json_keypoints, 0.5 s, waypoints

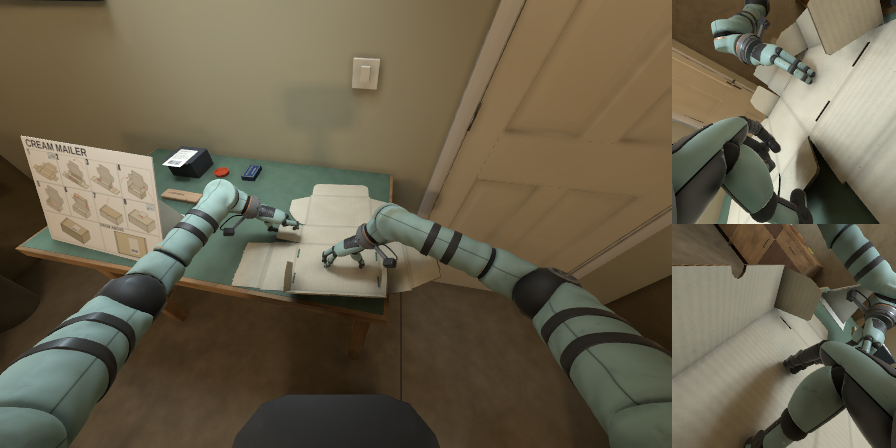R 480 -21 13, 1 3 -100, 5 100 3, 81, tips 13 -9 102, 18 88 105, 4 89 105. L 595 152 25, 19 -25 -95, 10 97 -23, 32, tips 13 -8 91, 13 -68 92, 5 -37 62. Base. Head 0 40. Camera 148 1 554, 67 0 -74, 0 -100 0
{"right": {"points": [478.4, -24.7, 132.9, 477.2, -71.2, 11.4, 482.5, 29.2, 14.5], "thumb": [12.5, -9.1, 102.2], "index": [17.7, 87.7, 104.7], "middle": [3.7, 89.2, 105.3]}, "left": {"points": [572.7, 181.2, 139.6, 597.8, 176.9, 19.5, 592.8, 126.7, 31.4], "thumb": [13.2, -8.2, 91.4], "index": [12.8, -68.5, 91.6], "middle": [5.2, -36.6, 62.1]}, "base": [0.0, 0.0, 0.000], "head": [-0.001, 0.700]}

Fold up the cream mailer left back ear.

{"right": {"points": [478.8, -23.7, 122.1, 477.4, -67.0, 1.4, 481.1, 23.3, 2.8], "thumb": [8.3, -5.3, 102.1], "index": [17.7, 88.6, 104.6], "middle": [5.2, 86.9, 106.7]}, "left": {"points": [572.0, 150.5, 175.2, 596.3, 143.6, 55.5, 592.1, 98.3, 66.4], "thumb": [12.2, -12.2, 89.4], "index": [13.1, -68.1, 91.4], "middle": [5.2, -36.0, 62.1]}, "base": [0.0, -0.5, 0.000]}
